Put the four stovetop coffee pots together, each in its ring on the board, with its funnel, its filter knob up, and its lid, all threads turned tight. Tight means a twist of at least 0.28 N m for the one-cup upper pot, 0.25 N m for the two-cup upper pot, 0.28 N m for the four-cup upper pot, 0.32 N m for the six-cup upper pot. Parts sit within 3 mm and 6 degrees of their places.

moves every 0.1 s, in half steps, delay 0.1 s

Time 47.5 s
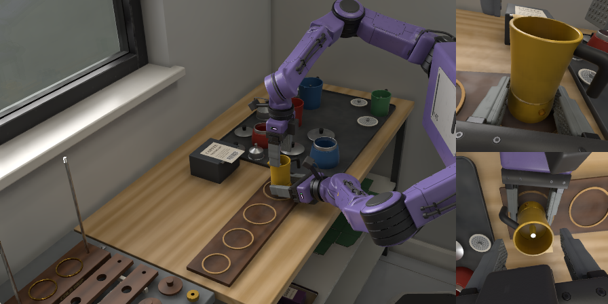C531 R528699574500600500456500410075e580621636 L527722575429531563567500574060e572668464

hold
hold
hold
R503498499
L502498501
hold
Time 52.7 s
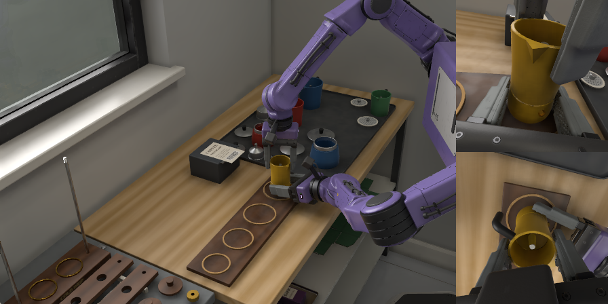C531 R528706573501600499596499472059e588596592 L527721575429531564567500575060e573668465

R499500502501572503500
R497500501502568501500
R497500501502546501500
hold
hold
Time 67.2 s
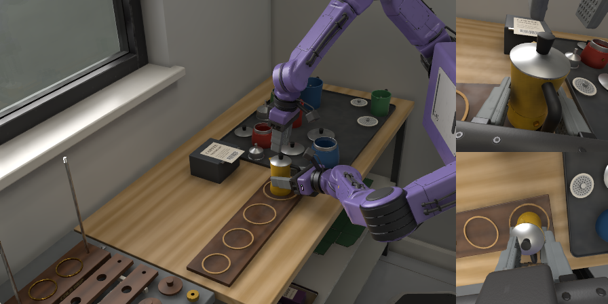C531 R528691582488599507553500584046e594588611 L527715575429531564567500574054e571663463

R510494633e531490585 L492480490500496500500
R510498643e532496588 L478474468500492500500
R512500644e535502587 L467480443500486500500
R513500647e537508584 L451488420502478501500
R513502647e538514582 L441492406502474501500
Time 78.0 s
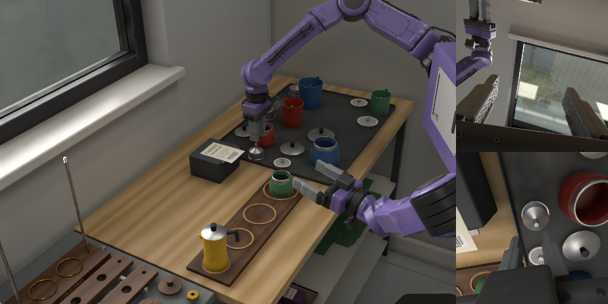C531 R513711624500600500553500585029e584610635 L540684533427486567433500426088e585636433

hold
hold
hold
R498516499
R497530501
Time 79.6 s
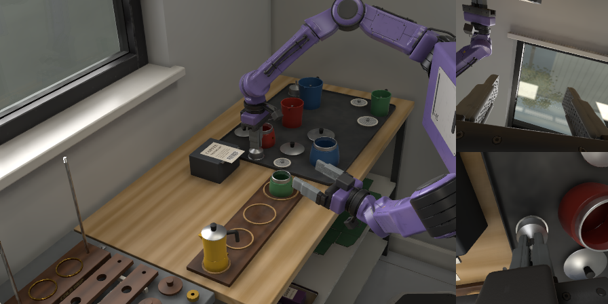C531 R513720625500600500553500585007e581618636 L540684533427486567433500426088e585636433

R500492500 L499500523
R501478498 L494500564
R505460486 L490500602
R510442468 L487500617
R518428446 L487500620
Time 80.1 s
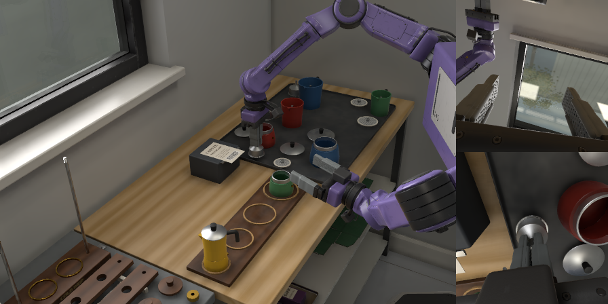C531 R513715624500600500553500585007e583613635 L538684545427486567433500426088e575639446

R524414427 L489498619e454526602
R527408414 L493498595e469522580
R528406410 L497498554
R529408408e526446469
R530410404
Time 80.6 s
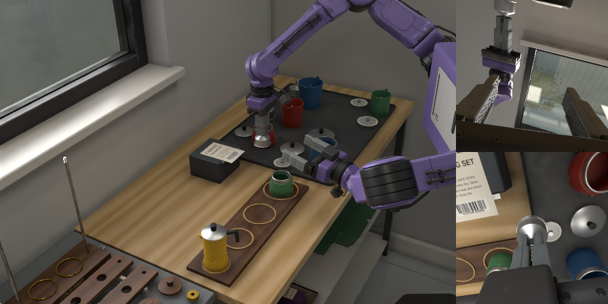C531 R518698608499600500553500585007e588601630 L536684566427486566433500426088e569643461

R531416400 L501500498
R532422398498500499500
R532430393
R535436390e518472449
R528452407
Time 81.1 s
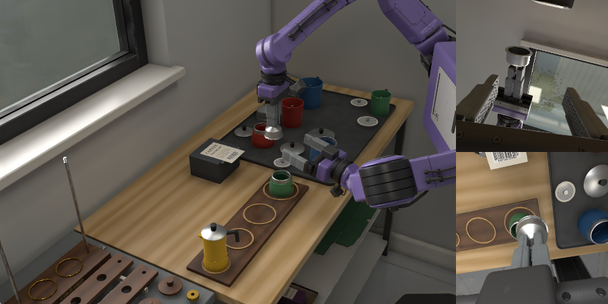C531 R525678585500600500553500585007e594590620 L537684566427486566433500426088e568643462

R518474446
hold
hold
hold
R500500500
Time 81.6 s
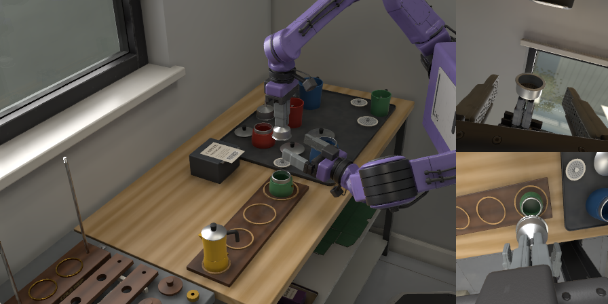C531 R529672573500600500553500585007e596587614 L537684566427486567433500426088e568643462

L489496509
L470494526
L453490543499500497500
L448490551
L456490543
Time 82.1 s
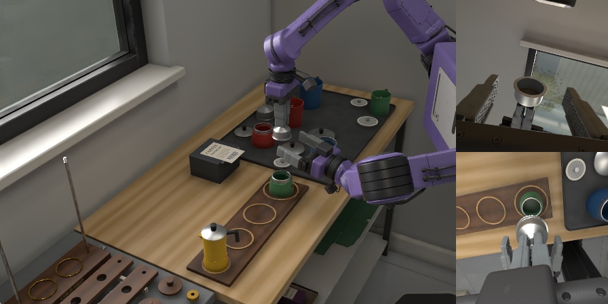C531 R529672573500600500553500585007e595587614 L531683571427487566433501426088e567642467

hold
L493498507498500499460
L500500500498500499460
L500500500498500499460
R500500500 L500500500500500500490
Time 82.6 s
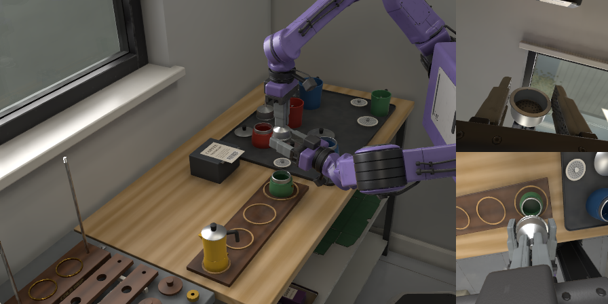C531 R529672573500600500553500585007e595587614 L526682576426487567433501426053e567641470

L500500500500500500490
L500500500500500500490
R500500500500500500525
hold
hold
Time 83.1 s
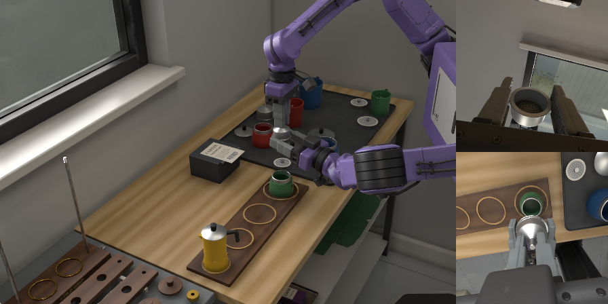C531 R528672573500600500553500585032e595587614 L526682576426488567433501426052e567641470

hold
R502488501
R501466506
R503456524 L501502498515502486500
R505464552 L500508500541506458500e504526481
R509494579 L502512501563510434500e507540473
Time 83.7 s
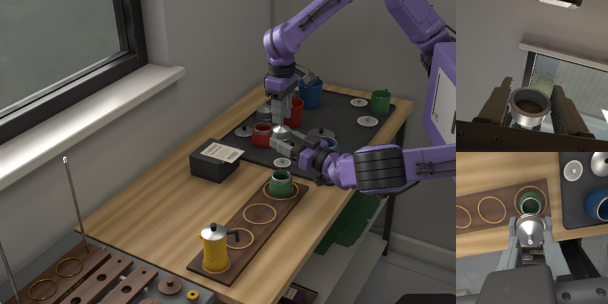C531 R529668575500600500553500585032e597586615 L526682576426488567433504426052e567642470

R510530592 L499514502572510424500e509544470
R509570589 L500516500573508422500e510544471
R508598576 L498516499573508422500e512544472
R507616561 L500516500575506423500e513544475
R507624553e468540529 L500514500575504423500e515546479
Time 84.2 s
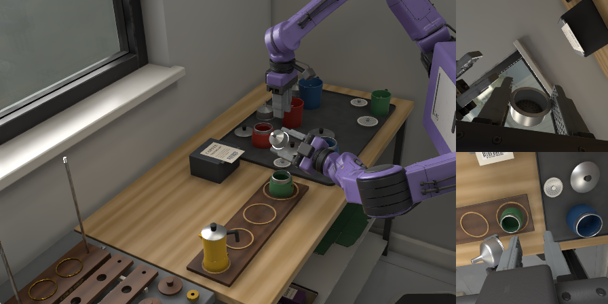C531 R531679595500600499553500585032e598589629 L526686576426496567457580458052e569654463

R506626551e463546525 L500514500575502420500e516548480
R506628551e462550523 L500514500575500420500
R506628551e461554517 L500516500576500421500
R506628551e460558516 L501516498575498423500
R506602541e468550512 L501516498575496423500
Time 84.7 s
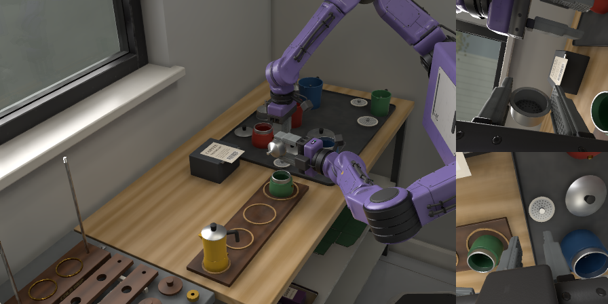C531 R532706606501600500553500585032e591598633 L526689576426503567512599510052e572663459

R501556523 L501514498573494422500
R500518507 L500514500573492422500
R500500500 L501512498575490423500
L501516498574488425500
L500520500571488425500
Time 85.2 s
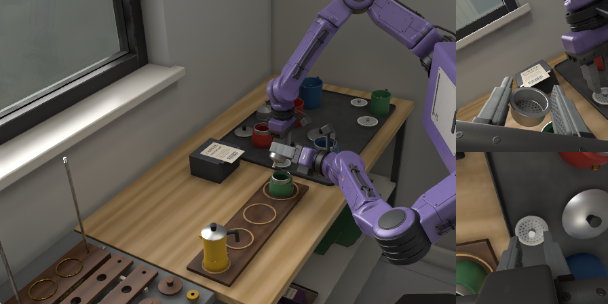C531 R533719611500600500553500585032e587605635 L526693576426510567561552560052e578674457

L500518500555490441500
L500512500533494467500
hold
hold
hold
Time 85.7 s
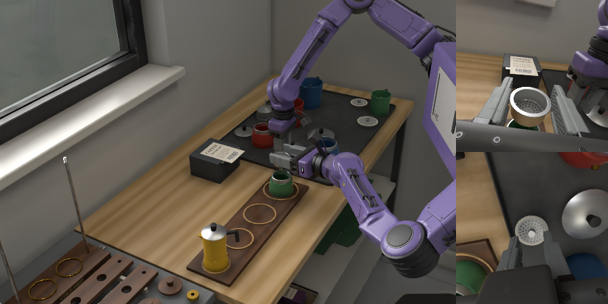C531 R533719611500600500553500585032e587605635 L526696576426514566567500574052e582681457

R500524500 L501508498
R500546500 L501520498
R500546500 L501534498e518524503
R500526500 L500542500502500501500e521530505
R500508500 L503546499e521530505
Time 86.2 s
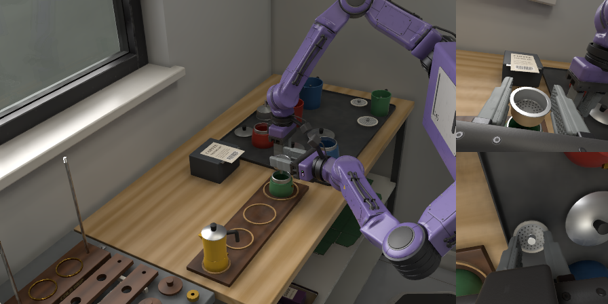C531 R532726611500600500553500585032e584609633 L526700576426514566567500574052e585685458

L503546499e518526505
L501538498
L500526500
L500516500
hold
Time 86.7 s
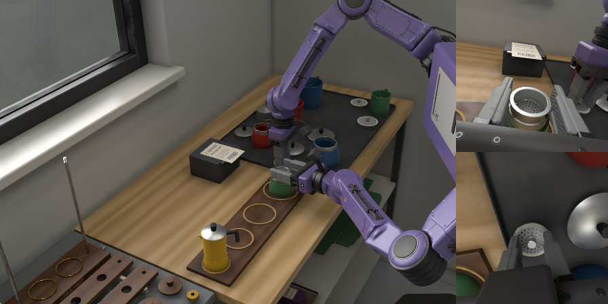C531 R533727611500600500553500585032e584609633 L526709575426513566567499574052e588689459

L500502500
hold
R500500500500500500468 L500500500500500500536
hold
hold
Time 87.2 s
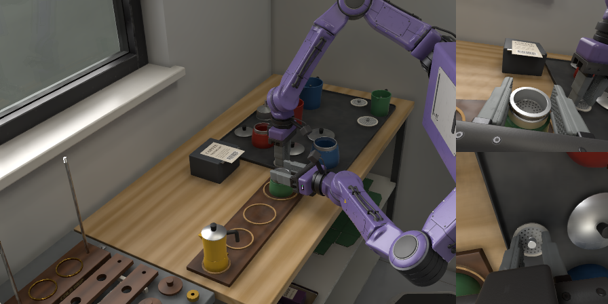C531 R533726611500600500553500585012e584609633 L526710576426513566567499574063e588689459

hold
R499492497 L512502489499500497500
R499480497 L534506468496500495500
R499464484500496500500 L553520452491500492500
R498450464500490500500 L558538448485502487500
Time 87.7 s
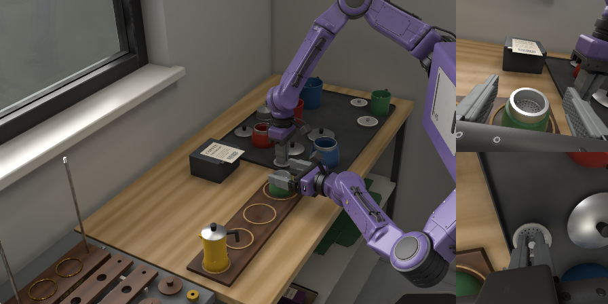C531 R532724611500600500553500585010e585607633 L530710572427515566567499574088e590688454

R494440438500484500500 L546542459486500485500
R492432417501478498500e505472472 L525528478490500490500
R489434403501474498500e501478464
R488442394500472500500e494486457
R489460386500470500500e486496447 L500500500
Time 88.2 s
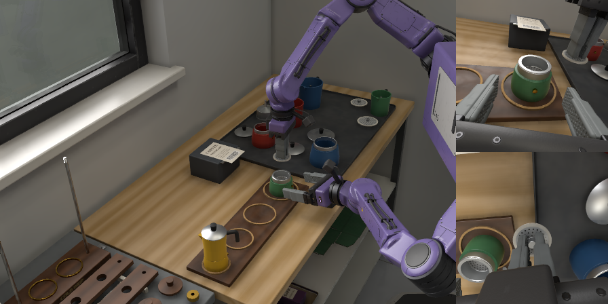C531 R531711597500600500541500591010e586602628 L537716566428526565567500574088e591686449

R488478380498470499500
R492492399498474499500
R497498442
R499500480499494502500
hold
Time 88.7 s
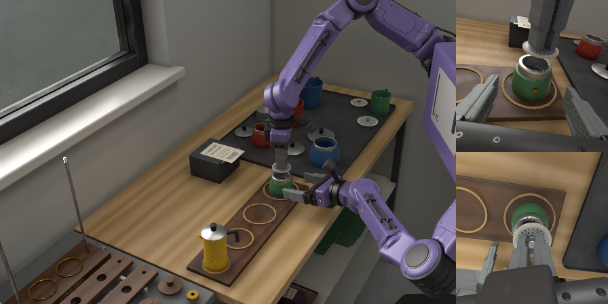C531 R529706573501600500522500598010e582602616 L537716565428526565567500574088e591686449

hold
hold
hold
hold
L500500500
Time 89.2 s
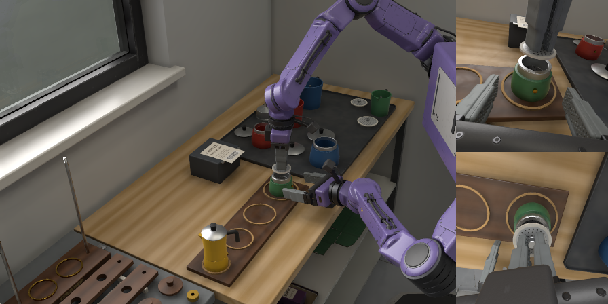C531 R529706573500600500521500598010e582602616 L537716565428526565567500574088e591686449

hold
hold
R500514500
R500526500
R499530502
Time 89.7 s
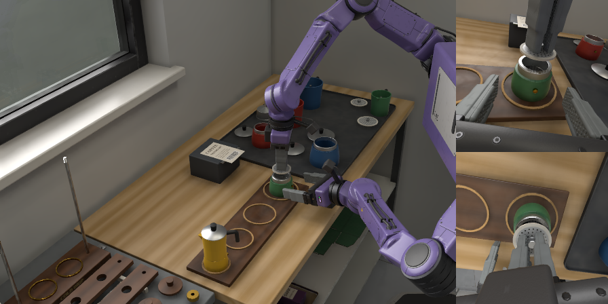C531 R529707573500600500521500598010e582603616 L537716565428526565567500574088e591686449

R499522502
R500512500 L500500500
R503508499
hold
R500502500500500500521
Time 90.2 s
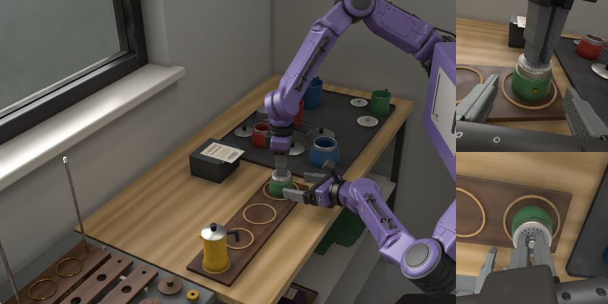C531 R529712573500600500521500598010e580605615 L537716565428526565567500574088e591686449

hold
hold
hold
R500496500
R502480504500502500500
R505462513500504500500
